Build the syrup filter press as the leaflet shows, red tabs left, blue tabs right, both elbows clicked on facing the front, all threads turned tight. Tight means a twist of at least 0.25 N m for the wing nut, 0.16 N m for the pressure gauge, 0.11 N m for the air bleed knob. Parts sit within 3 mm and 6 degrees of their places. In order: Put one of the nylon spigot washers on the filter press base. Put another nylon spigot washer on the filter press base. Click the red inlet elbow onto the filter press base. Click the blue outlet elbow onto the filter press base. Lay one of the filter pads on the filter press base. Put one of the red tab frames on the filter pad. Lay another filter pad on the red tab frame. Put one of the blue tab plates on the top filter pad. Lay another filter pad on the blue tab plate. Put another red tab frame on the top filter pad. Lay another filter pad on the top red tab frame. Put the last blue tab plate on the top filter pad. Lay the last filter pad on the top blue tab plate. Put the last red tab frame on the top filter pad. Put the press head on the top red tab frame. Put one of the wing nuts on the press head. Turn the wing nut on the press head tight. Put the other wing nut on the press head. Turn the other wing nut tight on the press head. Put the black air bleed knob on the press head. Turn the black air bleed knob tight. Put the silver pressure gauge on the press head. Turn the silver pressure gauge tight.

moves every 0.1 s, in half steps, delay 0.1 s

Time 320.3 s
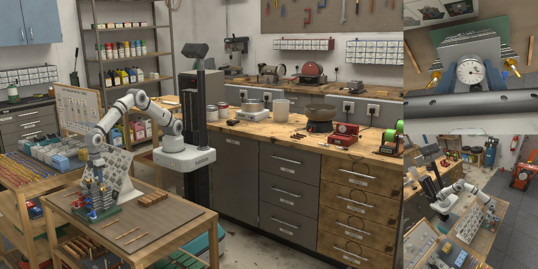C517 R357693697499600500560500420042e400600764

R498504496500602500490
R498504496500614500490
R498504496500614500500
R498504496502614501500
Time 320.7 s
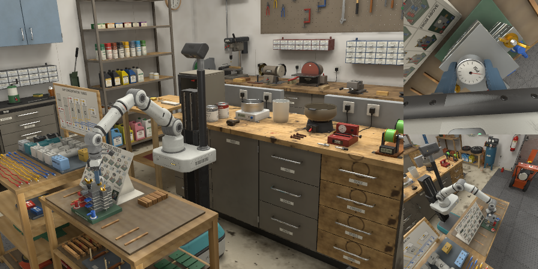C517 R357693697499600500488500401042e400600764

R498504496502614501500
R498504496502616501500
R498504496503616500500
R498504496501614498500
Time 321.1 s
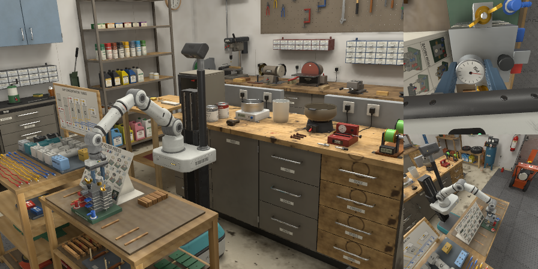C517 R357693697499600500425499434042e400600764

R498504496501614498500
R498504496503614500500
R498504496501614498500
R498504496501614498500
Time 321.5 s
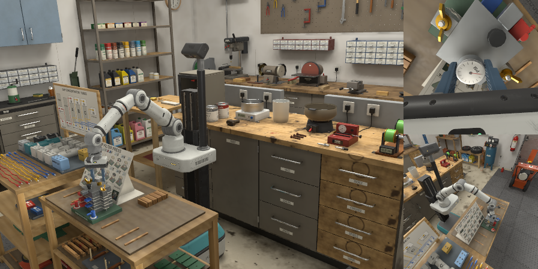C517 R357693697500600501400500509042e399600764

R498504496501616498500
R498504496501616498500
R498504496501614498500
R498504496501614498500
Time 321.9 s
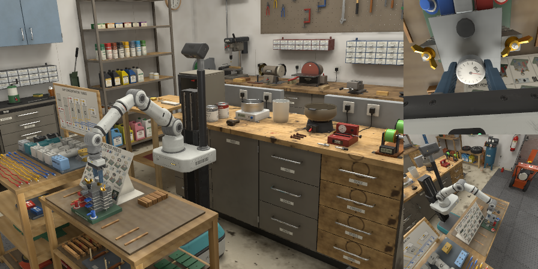C517 R357693697500600500447500585042e399600764

R498504496500614500500
R498504496502616501500
R498504496501616498500
R498504496501614498500
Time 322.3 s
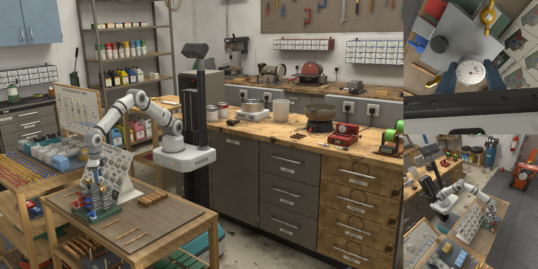C517 R357693697500600499516501599042e399600764

R498504496503614500500
R498504496503614500500
R498504496503614500500
R498504496503614500500
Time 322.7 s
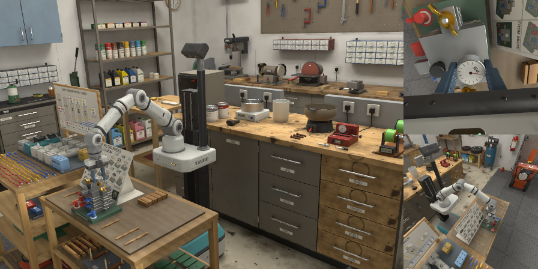C517 R357693697500600499588501547042e399600764

R498504496501616498500
R498504496501616498500
R498504496501590498500
R498504496501546498500
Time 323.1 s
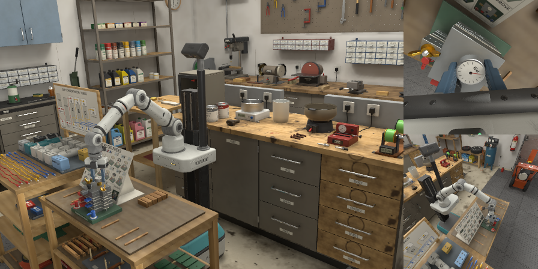C517 R357693697499600499596501473042e400600764

hold
hold
hold
R498504496501500498510
R498504496501492498509
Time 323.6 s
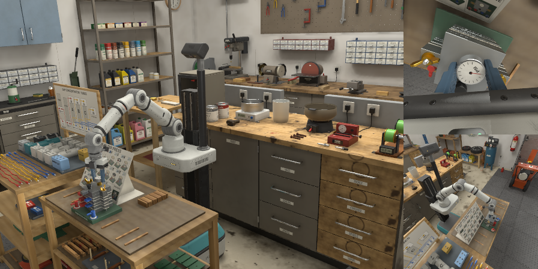C517 R357693697499600499594501467042e400600764

R498504496501454498500
R498502496501416498500
R497500498500396497500
R497502498498392499500
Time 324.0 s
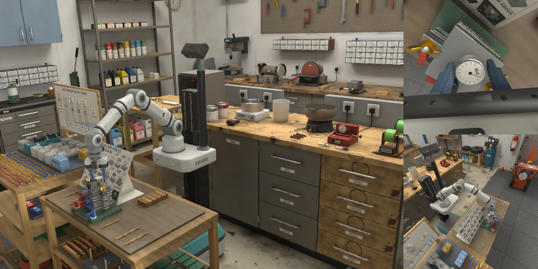C517 R357694697500600499599500516051e399600764

R496502495498390499500
R496502495500390500500
R498502496500390500500
R498504496500390500500
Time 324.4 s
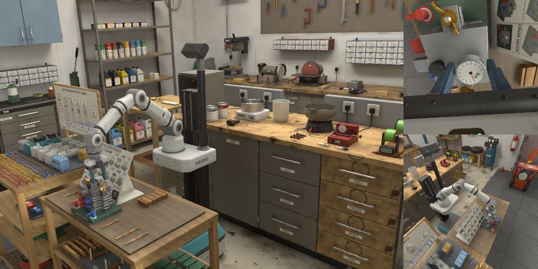C517 R357694697500600499558500581051e399600764

R498502496500390500500
R496502495501392498500
R497502498501392498500
R497504498500390500500
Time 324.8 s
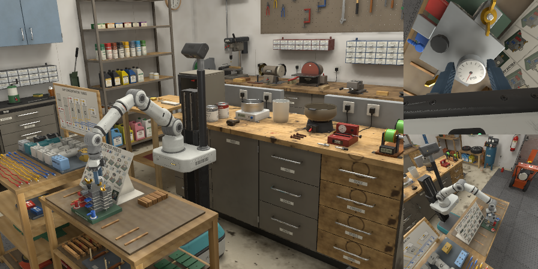C517 R357694697501600500484500599051e399600764

R497502498498390499500
R498502496500392497500
R496502495501392498500
R496504495500398500500
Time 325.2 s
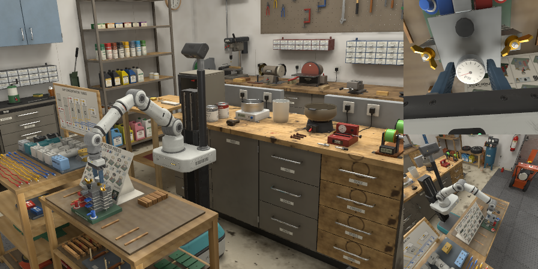C517 R357694697501600501419500559051e399600764

R498502496500434500500
R498502496500474500500
hold
hold
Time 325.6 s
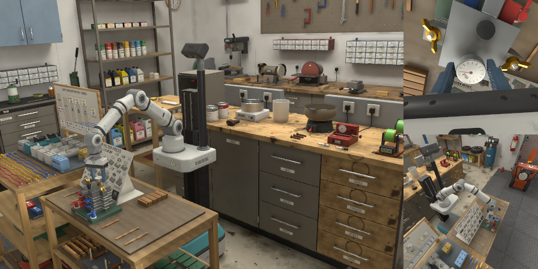C517 R357694697500600501405500533051e399600764

R495502496500502500460
R495502496500508500460
R498504496500544500460
R498504496500582500460
R498504496500602500490
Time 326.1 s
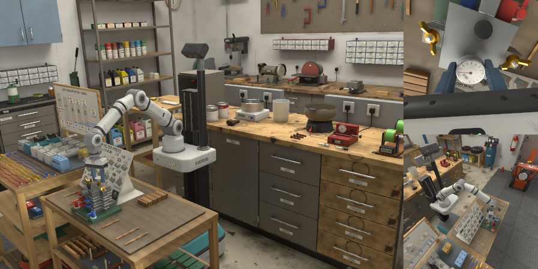C517 R357693697500600501410500544043e399600764

R498504496502606501490
R498504496502606501490
R498504496502606501500
R498504496503606500500
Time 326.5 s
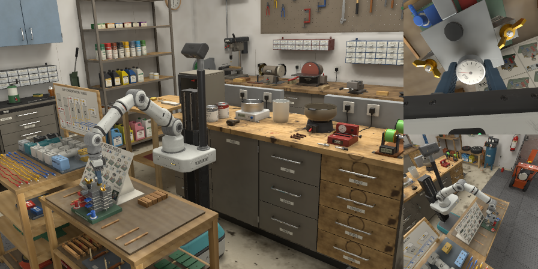C517 R357694697501600500464500593042e399600764

R498504496503606500500
R498504496503604500500
R498504496503604500500
R498504496503606500500
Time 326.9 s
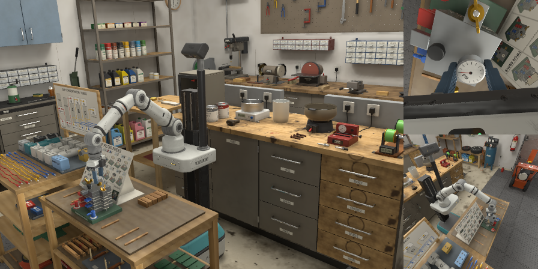C517 R357694697500600499537501593042e399600764

R498504496503606500500
R497504498503606500500
R497504498501600498500
R497504498501564498500
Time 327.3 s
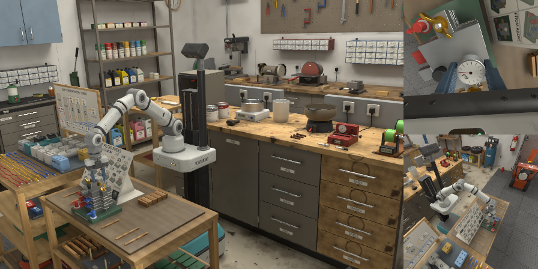C517 R357694697499600499594501534042e399599764

R498504496501526498500
hold
hold
R498504496501504498514
hold
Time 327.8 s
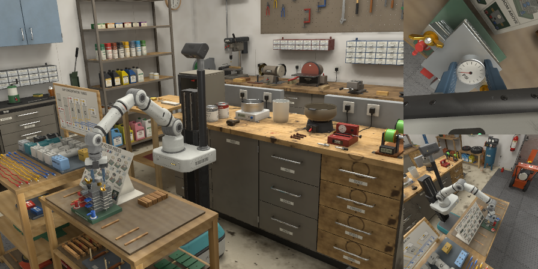C517 R357694697499600499599501516042e400599764

hold
hold
R497498498
R497482498
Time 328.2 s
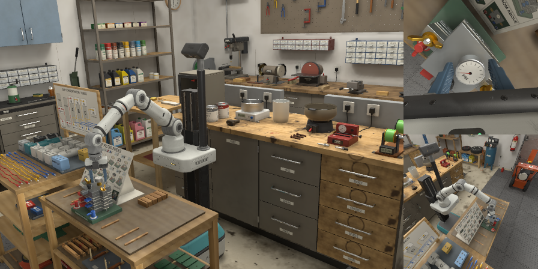C517 R357694697500600499599500515056e399600764

R498462496
R498448499
R504444508
R517448528
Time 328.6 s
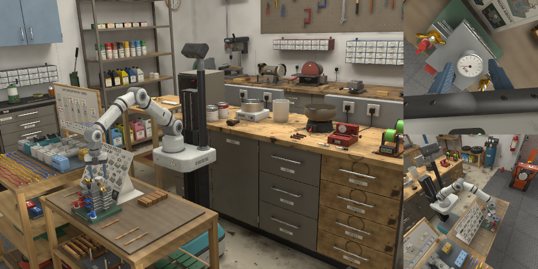C517 R358685698500600499599500515056e401595767

R531456548
R540462563
R541468566
R534476555
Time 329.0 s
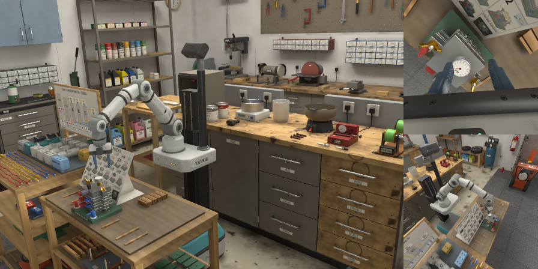C517 R364677707500600499599501515056e406586775

R524482538
R511492518
hold
hold
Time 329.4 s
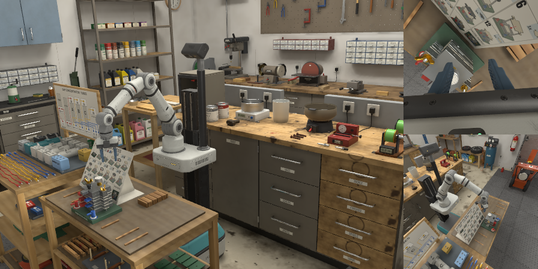C517 R370672716500600499599501515056e412579783

hold
hold
hold
hold
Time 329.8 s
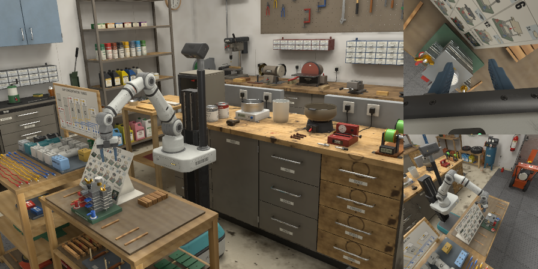C517 R369673716500600499599500515056e412579783

hold
hold
hold
hold
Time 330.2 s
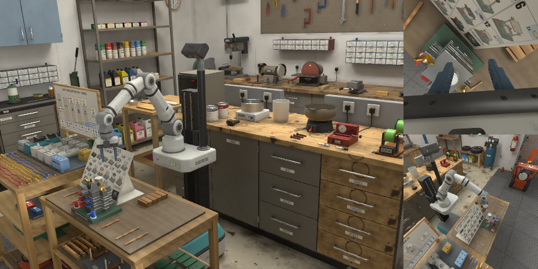C517 R369673716500600499599500515056e412579783

hold
hold
hold
hold
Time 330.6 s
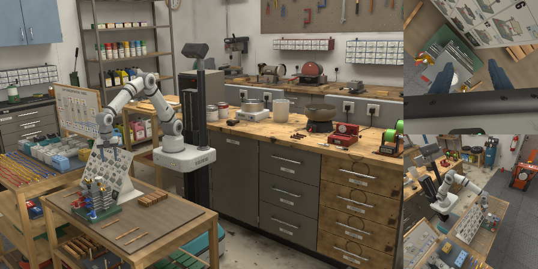C517 R369673716500600499599500515056e412579783

done
